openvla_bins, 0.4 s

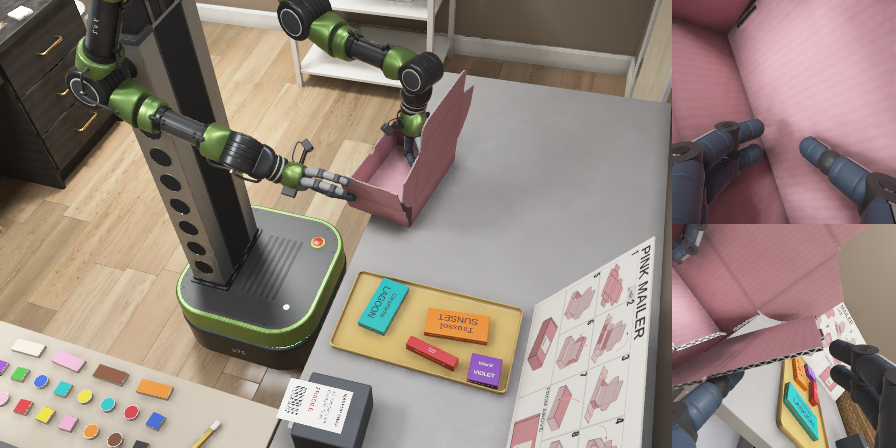R 18 -69 1381, 92 30 -25, -20 -20 -96, 70, tips 0 -42 147, 12 45 148, -12 46 149. L 199 -124 1516, 18 96 23, -36 -15 92, 29, tips 0 21 144, 12 -24 147, -12 -24 147. Base. Camera 1096, -9 -66 -75

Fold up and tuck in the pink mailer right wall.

136 134 142 133 120 116 152 128 116 127 128 127 126 128 127 126 128 128 128 128 128 128 131 128 128 128 128 128 128 128 128 128 128 128 128
